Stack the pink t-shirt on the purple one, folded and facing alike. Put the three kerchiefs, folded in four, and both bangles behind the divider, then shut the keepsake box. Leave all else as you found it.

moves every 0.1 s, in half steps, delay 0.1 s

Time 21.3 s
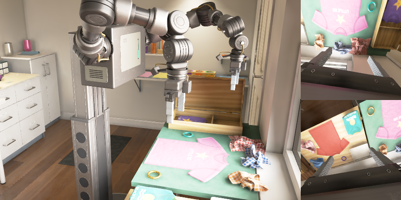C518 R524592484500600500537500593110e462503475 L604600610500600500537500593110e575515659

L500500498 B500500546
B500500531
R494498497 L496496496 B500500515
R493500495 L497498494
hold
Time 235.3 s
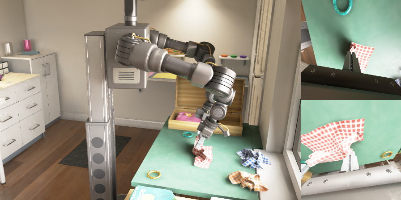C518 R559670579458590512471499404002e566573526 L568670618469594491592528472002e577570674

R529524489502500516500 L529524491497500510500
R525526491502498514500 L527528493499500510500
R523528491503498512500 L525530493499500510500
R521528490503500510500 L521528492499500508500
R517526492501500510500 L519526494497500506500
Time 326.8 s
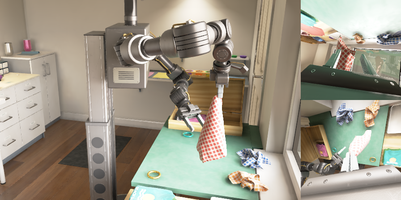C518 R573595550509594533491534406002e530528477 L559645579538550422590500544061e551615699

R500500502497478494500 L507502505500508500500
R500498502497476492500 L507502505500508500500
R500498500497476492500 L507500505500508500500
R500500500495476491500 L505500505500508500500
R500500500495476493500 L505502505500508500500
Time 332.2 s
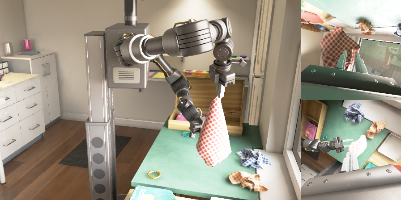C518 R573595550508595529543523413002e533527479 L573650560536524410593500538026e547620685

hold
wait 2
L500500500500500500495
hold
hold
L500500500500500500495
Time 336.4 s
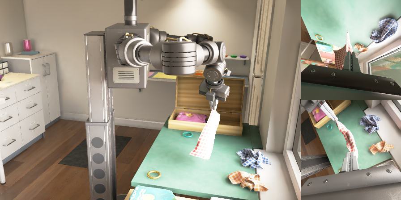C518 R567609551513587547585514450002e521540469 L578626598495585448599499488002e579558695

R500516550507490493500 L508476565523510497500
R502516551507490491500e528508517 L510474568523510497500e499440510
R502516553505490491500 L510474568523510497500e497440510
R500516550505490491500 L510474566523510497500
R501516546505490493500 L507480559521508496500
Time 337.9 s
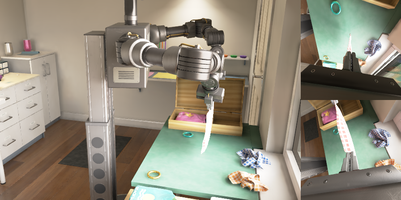C518 R568615571515582556593508464002e533546477 L582616624494597476597499475002e578536699

hold
hold
hold
hold
hold
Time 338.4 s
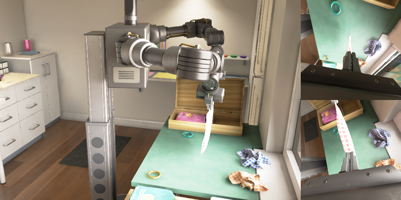C518 R568615571515582556593508464002e533546477 L582616624494597476597499475002e578536699

hold
hold
hold
hold
hold
R498502500 L498502502
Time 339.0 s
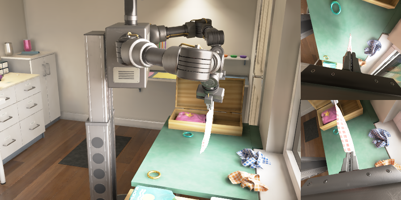C518 R568615571515582556593508464002e533546477 L582616624494597476597499475002e578536699

R494504501 L494506503
R486512502502500504500 L487512507502502504500
R477518503501502506500 L479520510503502506500
R471526503501502506500 L473528511503500508500
R469530504501500506500 L470532513503500508500
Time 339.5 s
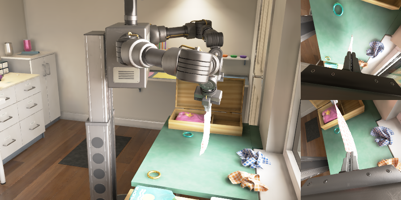C518 R565618571513582556592511463002e533548476 L579620625491597477596503474002e578538700

R471534505501500508500 L473534511501500508500
R475534503501500508500 L479534510501500506500
R486534502501500506500 L487534507501500506500
R494534499502500504500 L496532504
R504532496502500504500 L506530501502500504500
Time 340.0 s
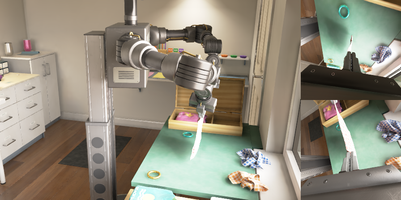C518 R559628572508581558592517464002e532555476 L574629627485597479596509474002e578546701

R513528493e505506505 L512528497
R523524493e509504507 L523526495
R529522489 L529522493e502504484
R531522490 L533522494
R531524490 L533522492
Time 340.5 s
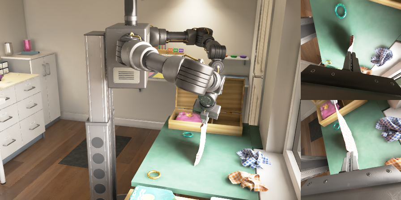C518 R564633571507581558591518464002e534557477 L578635626484596479596511474002e579549698

R531526490 L531526492
R531528490498500498500 L533528494500500498500
R533528490 L533530494500500496500
R533530490498500498500 L533530494
R531532490498500498500 L533530492500500496500
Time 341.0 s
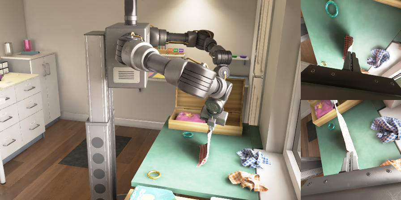C518 R572640569508581558592517464002e536560479 L586642624485597479596510474002e579553693

R531532490 L533530492
R531530490498500496500 L533530492498500496500
R531532490 L533532492
R531532490496500496500 L533532494498500496500
R531532490496500496500 L533532494499500494500
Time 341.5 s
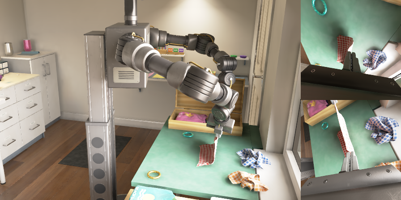C518 R580649566510581557592515464002e539565483 L595651621487597478596507474002e579559687

R531532490496500496500 L533532492499500494500
R531532490499500494500 L533532492499500494500
R531532490499500494500 L533530494499500494500
R529532491498500496500 L531530494499500494500
R527528491496500496500 L529528493
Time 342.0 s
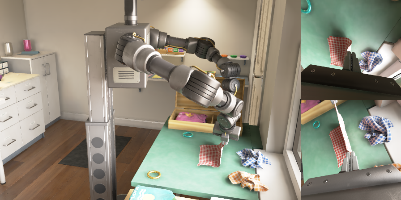C518 R587657565513581557593511464002e541568485 L602658619491597477596503474002e579563683

R523524491 L525524495500500496500
R517516494 L516514498500500496500
R510508497500500498500 L510506499
hold
hold
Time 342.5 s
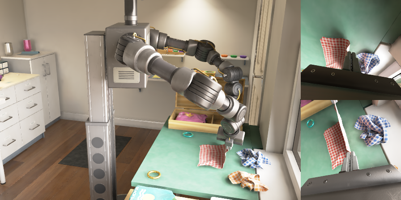C518 R592661564515582556593509464002e543571488 L606663618493597477597501474002e578566678

R500498496
hold
R500500498498500500500
hold
L500500502
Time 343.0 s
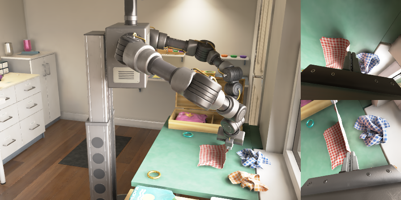C518 R592661563515582556593508463002e542571488 L606663618493597477597500474002e578566678

hold
R498500498 L498500502500500498500
R494500499498502498500 L496500502498500498500
R486504498497502494500 L488502503497500494500
R476506499493502491500 L479502504497500488500
R468510500491504489500 L470504502496498483500
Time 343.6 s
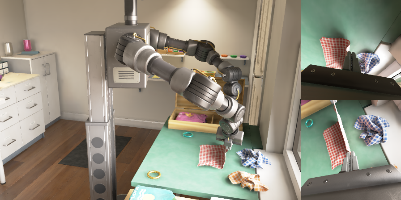C518 R591662563517582555593506463002e542572487 L605663618495597476596498474002e578567680

R462514500489506487500 L463506504494498481500e501504544
R460518499492506485500e474512481 L461512504494500481500e497510544
R462518500494504485500 L463514504494500481500e496514534
R464520498496506485500 L464516502494500481500e492522531
R464520498496506485500 L464520502496500481500e491526525
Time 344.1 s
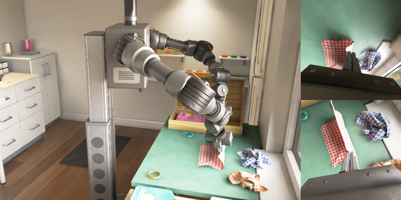C518 R581666564529583548591492459002e535576482 L596666619512595472595481475002e577570692

R462522500498506486500 L465522504496500481500e491526523
R464522500498506486500 L465522504496500483500
R468524500498506486500 L467522504496500483500
R470524500497506488500 L470524502496498483500
R470524500497506488500 L471526503496500483500
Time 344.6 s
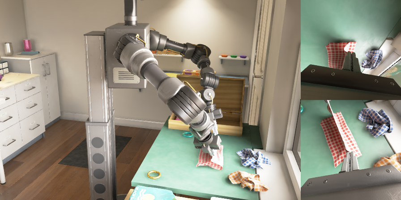C518 R573671564541579545587481455002e528582480 L588671619524592468591467475002e575575696

R472524501499506488500 L471526503496500485500
R474524501499506488500 L473524503496500485500
R476524499499504488500 L473524505496500485500
R478524501497504490500 L477522505495500487500
R480522502499504490500 L479522504497500490500
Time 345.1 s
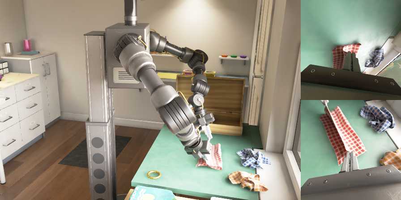C518 R566677564551575543583472451002e520592480 L581677619537586465586454477002e571586699

R481522504499504492500 L481524504497500490500
R482522502499502492500 L482522502497500490500
R484520502499502492500 L483520504497500492500
R486516500499502494500 L487516505499500494500
R490510501498502496500 L490510503498500496500e487522511
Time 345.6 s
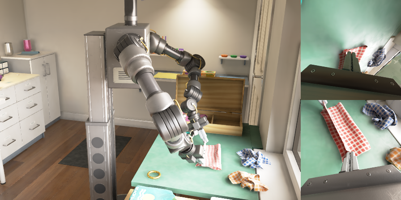C518 R562682565556571541580466450002e515598482 L577682620543582463582447478002e568591700

R494506499 L494506501e484522512
hold
hold
L502500500500500498500
hold
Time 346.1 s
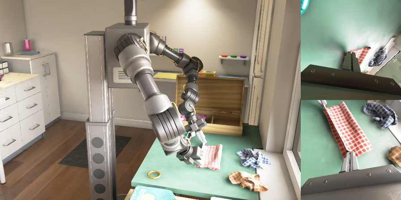C518 R561684565558570541579464449002e514600483 L575684620545581463581446478002e566595702

hold
hold
R500502500500500500516 L500500502500500500516
hold
hold
R500498500
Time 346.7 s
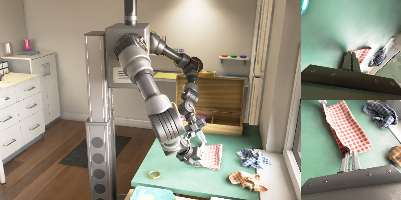C518 R561684565558570541579464449018e514600483 L575684620545581463581445478013e566595702

hold
hold
L500498500
R500498500
R498496500 L498496502
R494494497 L496494504
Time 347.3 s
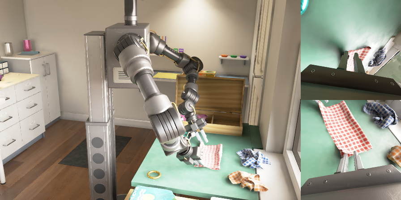C518 R560684565558570541579464449018e514600483 L575684620545581463581445478018e566595703

R488490497 L491490505
R483486494 L487484509
R481482492 L483478510
R479480489 L480476512
R483484492 L485482510
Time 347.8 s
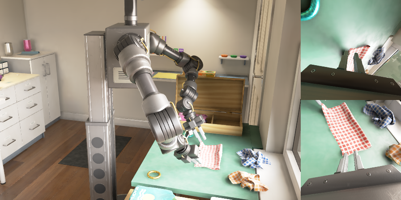C518 R557680563558570541578464449018e512598481 L572680622545581463581445478018e566593705

R488490497 L489490507
R494496497 L496494502
L498498500
R500500500
hold
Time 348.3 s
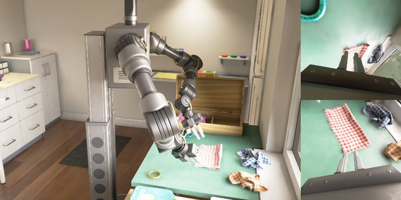C518 R555679562558570541579464449018e509597479 L570678623545581463581445478018e566593707

hold
R500498500500502502540 L500500500500500500540
R500496498502504504540 L500498498502502500540
R502492496505510507540 L501494494504506502540
R503490492511516513540 L503490490506508503540
R503486490514522518532 L505488489508512503540
